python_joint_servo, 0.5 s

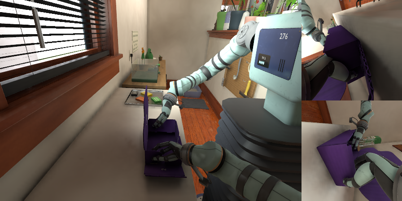R joints 27 44 -48 109 60 -33 -42, 446 -75 46, 58 18 -79, -2 98 21, 30, tips 11 18 104, 17 59 105, 3 62 105. L joints 12 40 -47 111 -9 -25 -13, 441 108 29, 88 6 -47, -9 99 -5, 0, tips 12 -35 104, 18 -44 105, 1 -44 105. Torso joints 258. Base. Camera 433 537 424, 6 -92 -40, -100 -8 2
right.servo_j([0.471, 0.766, -0.830, 1.894, 1.048, -0.578, -0.735])
right.gripper.move(0.030)
right.move_thumb(0.011, 0.018, 0.104)
right.move_index(0.017, 0.059, 0.105)
right.move_middle(0.003, 0.062, 0.105)
left.servo_j([0.215, 0.692, -0.819, 1.939, -0.161, -0.445, -0.234])
left.gripper.move(0.000)
left.move_thumb(0.012, -0.035, 0.104)
left.move_index(0.018, -0.044, 0.105)
left.move_middle(0.001, -0.044, 0.105)
torso.move(0.258)
base.move(0.000, 0.000, 0.000)

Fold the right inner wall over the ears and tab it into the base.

right.servo_j([0.443, 0.653, -0.817, 1.927, 0.745, -0.883, -0.573])
right.gripper.move(0.007)
right.move_thumb(0.015, 0.033, 0.101)
right.move_index(0.017, 0.052, 0.104)
right.move_middle(0.003, 0.057, 0.104)
left.servo_j([0.167, 0.650, -0.781, 1.902, -0.269, -0.366, -0.257])
left.move_thumb(0.017, -0.064, 0.088)
left.move_index(0.016, -0.023, 0.094)
left.move_middle(0.004, -0.033, 0.099)
